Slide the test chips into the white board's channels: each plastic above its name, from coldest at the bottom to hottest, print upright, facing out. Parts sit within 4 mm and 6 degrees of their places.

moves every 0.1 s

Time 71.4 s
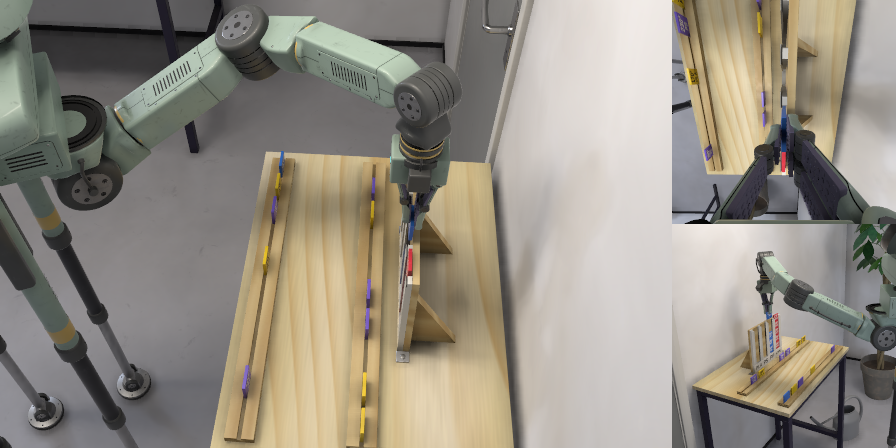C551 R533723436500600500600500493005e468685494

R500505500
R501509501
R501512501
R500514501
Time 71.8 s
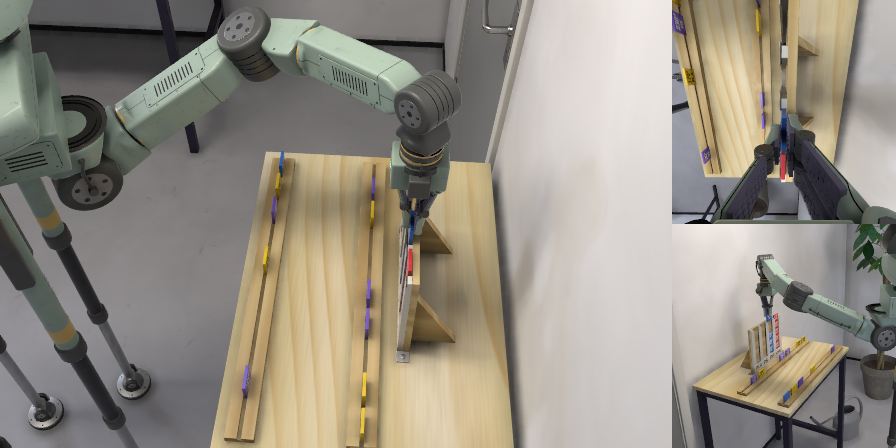C551 R533727436500600500600500493005e468686495

R500513500
R500511500500501500514
R500507500
R500502500500500500500
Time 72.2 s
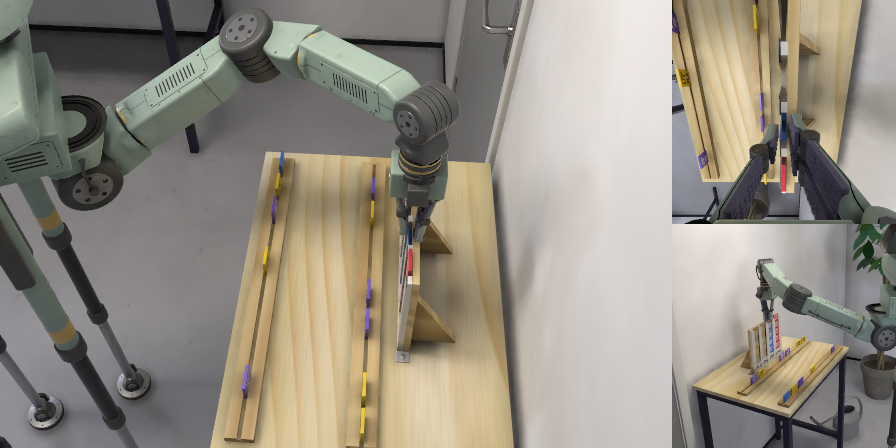C551 R533731436500600500600500492017e469688497

hold
hold
hold
R499495501
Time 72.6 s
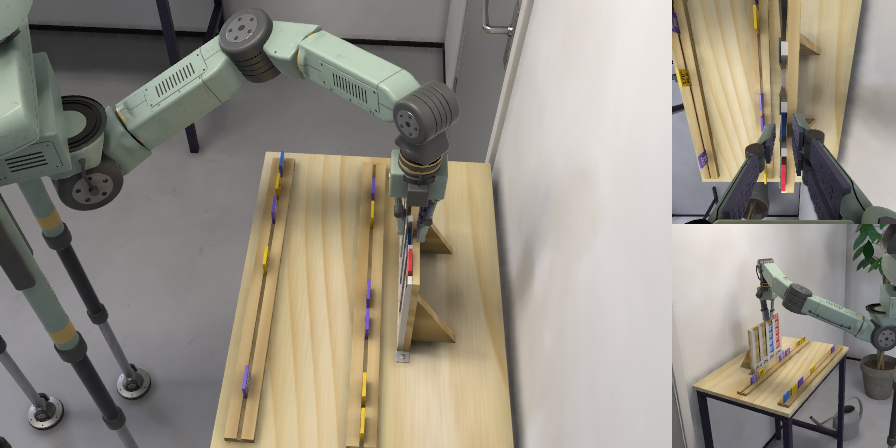C551 R533731436500600500600500492020e469688497

R496491505
R486493515
R476498527
R471503535e476501540
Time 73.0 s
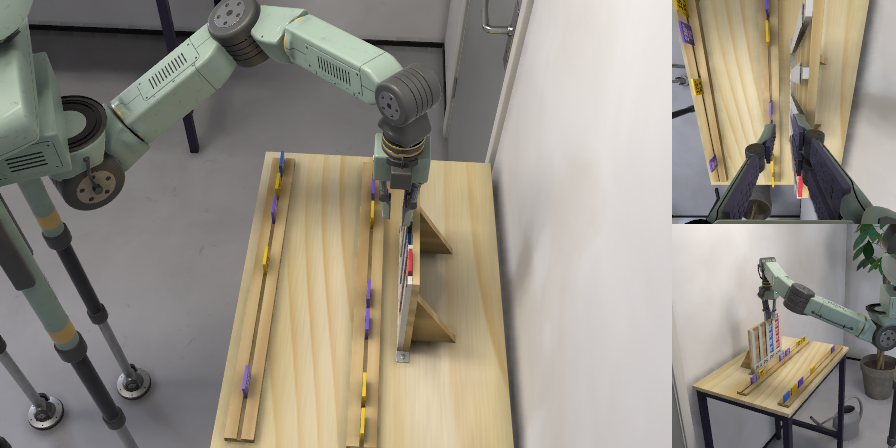C551 R525729444500600500600500492020e464686504

R468507539e472503543
R468512541e469505543
R470515541e468507540
R471518541e467510537
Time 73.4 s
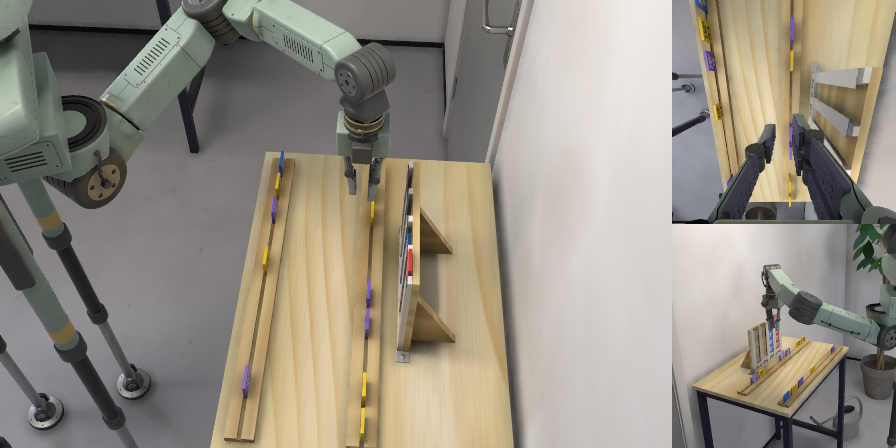C551 R512734462501600500600499492020e450688523

R473520541e467512534
R473521542e465514533
R472521541e463514530
R473520540e462514526
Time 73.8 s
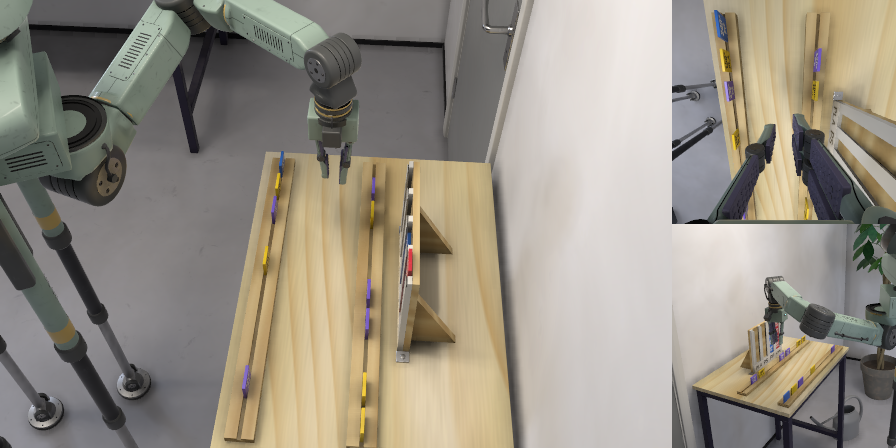C551 R500743480500600500600500492020e434694538

R473520541e460516525
R473520541
R473520540
R472521541
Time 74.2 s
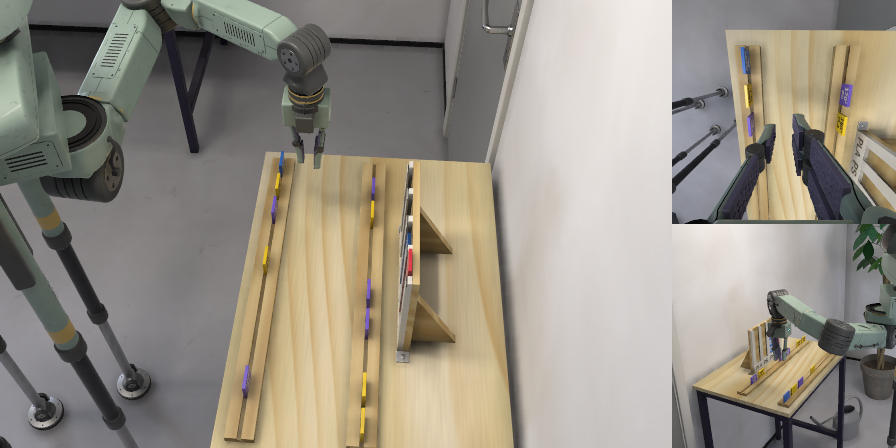C551 R487752498500600500600500492020e415701548

R473520540
R474521540
R474522539e459519507
R478525532e466521505
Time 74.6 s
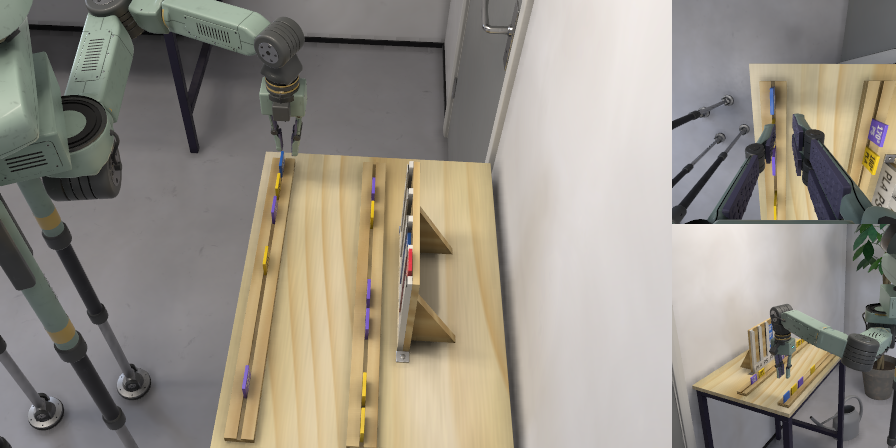C551 R476762515500600499600500492020e396709552

R484527523
R492523513
R497516505
R500507501
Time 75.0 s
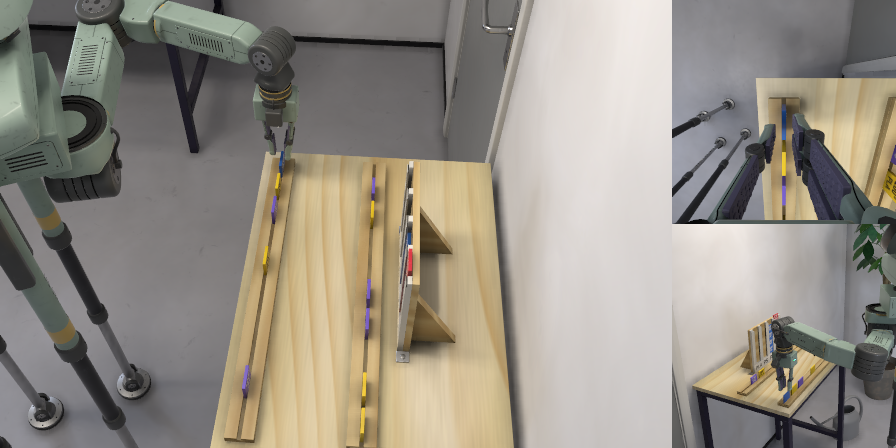C551 R473771520500600500600500492020e389715553

R500502500
hold
hold
R500508499
R500516499
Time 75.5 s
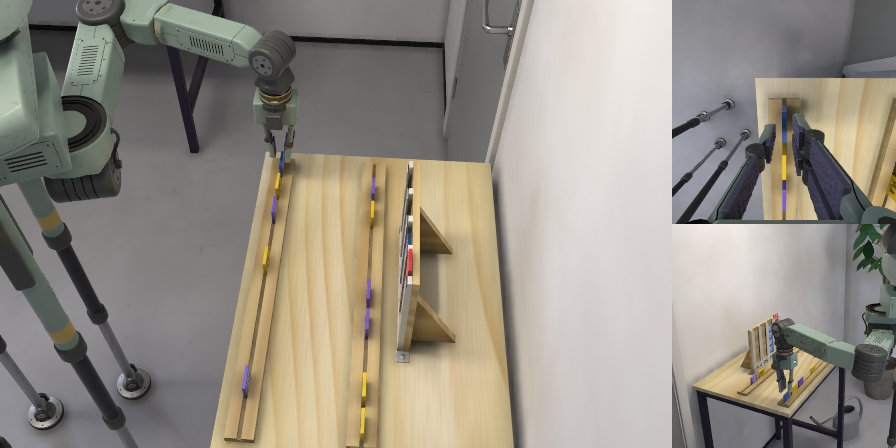C551 R473773520500600500600500492020e389716553

R500516499
R500511500500499500480
hold
R500501500
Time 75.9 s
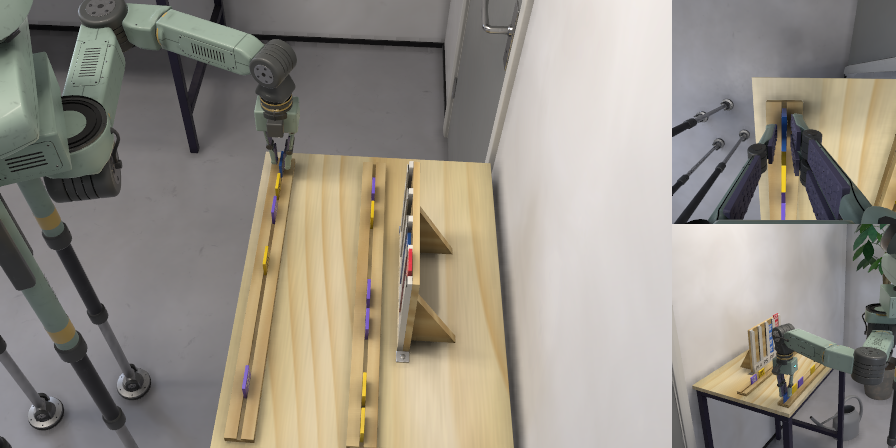C551 R473777520500600500600500493013e389718554

hold
hold
hold
R500498500
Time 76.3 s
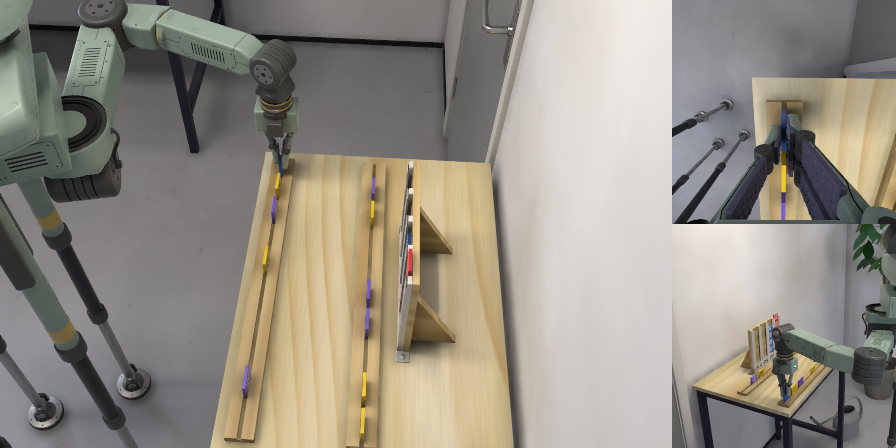C551 R473777520500600500600500493005e389718554

R500491500
R500481500500502500500
R500470500500507500500
R502463498500515500500
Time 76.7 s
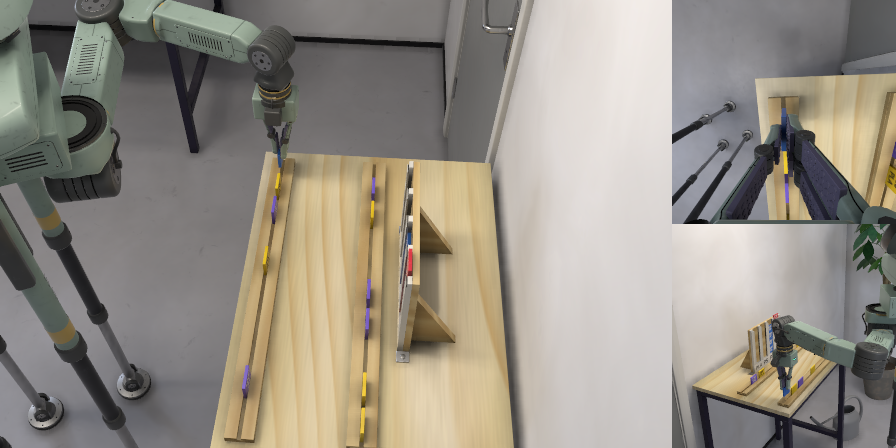C551 R473767520500600500599500485005e389714553

R509461487500526500500
R517464475500535500500e532490498
R523471467500539501500e538480495
R526476461500540501500e543475491
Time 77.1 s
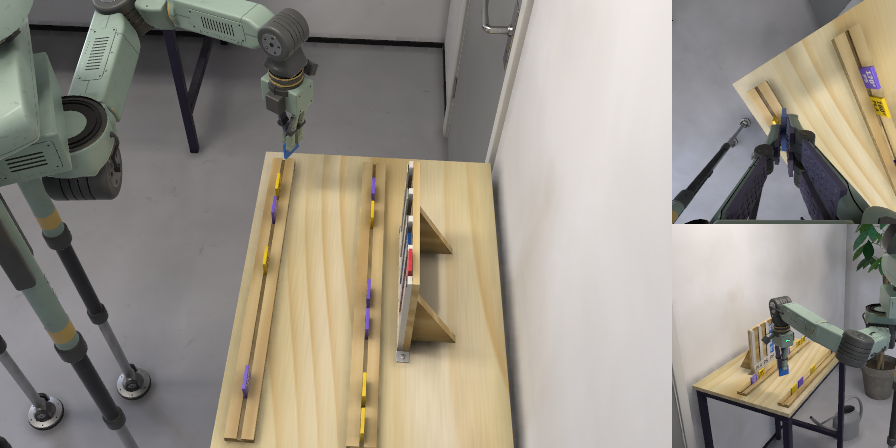C551 R481752508499600500578501437005e400707552

R528478459500540500500
R528480459500540499500
R528480459499539499500
R527479459499539500500
